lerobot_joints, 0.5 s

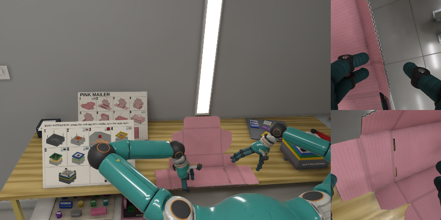R joints 94 83 -51 111 106 -72 -34, 513 -188 107, 12 43 -90, 6 90 44, 126, tips 0 -76 145, 12 74 146, -12 74 147. L joints 130 82 -92 134 98 -58 59, 422 116 87, 14 -32 -94, -92 30 -24, 46, tips 0 32 146, 12 -30 146, -12 -31 146. Torso joints 344. Base. Camera -447 344 944, 87 -11 -48, -11 -99 3
{"right_j1.pos": 93.9, "right_j2.pos": 83.5, "right_j3.pos": -51.2, "right_j4.pos": 111.5, "right_j5.pos": 106.2, "right_j6.pos": -72.1, "right_j7.pos": -34.2, "right_grip.pos": 100, "right_thumb_x.pos": 0.0, "right_thumb_y.pos": -75.9, "right_thumb_z.pos": 145.0, "right_index_x.pos": 11.5, "right_index_y.pos": 73.5, "right_index_z.pos": 146.4, "right_middle_x.pos": -11.5, "right_middle_y.pos": 74.2, "right_middle_z.pos": 146.8, "left_j1.pos": 130.0, "left_j2.pos": 82.0, "left_j3.pos": -92.4, "left_j4.pos": 133.6, "left_j5.pos": 97.6, "left_j6.pos": -57.6, "left_j7.pos": 58.9, "left_grip.pos": 36, "left_thumb_x.pos": 0.0, "left_thumb_y.pos": 32.2, "left_thumb_z.pos": 145.5, "left_index_x.pos": 11.5, "left_index_y.pos": -30.3, "left_index_z.pos": 146.3, "left_middle_x.pos": -11.5, "left_middle_y.pos": -30.7, "left_middle_z.pos": 146.2, "t1.pos": 344.5, "forward.pos": 0.0, "left.pos": 0.0, "turn_left.pos": 0.0}

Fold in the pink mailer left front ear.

{"right_j1.pos": 111.9, "right_j2.pos": 54.7, "right_j3.pos": -66.9, "right_j4.pos": 95.9, "right_j5.pos": 93.1, "right_j6.pos": -94.9, "right_j7.pos": -22.8, "right_grip.pos": 100, "right_thumb_x.pos": 0.0, "right_thumb_y.pos": -75.8, "right_thumb_z.pos": 145.0, "right_index_x.pos": 11.5, "right_index_y.pos": 73.8, "right_index_z.pos": 146.3, "right_middle_x.pos": -11.5, "right_middle_y.pos": 74.2, "right_middle_z.pos": 145.9, "left_j1.pos": 124.2, "left_j2.pos": 89.6, "left_j3.pos": -91.6, "left_j4.pos": 129.2, "left_j5.pos": 110.7, "left_j6.pos": -55.7, "left_j7.pos": 32.0, "left_grip.pos": 37, "left_thumb_x.pos": 0.0, "left_thumb_y.pos": 32.5, "left_thumb_z.pos": 145.4, "left_index_x.pos": 11.5, "left_index_y.pos": -30.9, "left_index_z.pos": 145.6, "left_middle_x.pos": -11.5, "left_middle_y.pos": -31.0, "left_middle_z.pos": 146.3, "t1.pos": 344.2, "forward.pos": 0.1, "left.pos": 0.0, "turn_left.pos": 0.0}
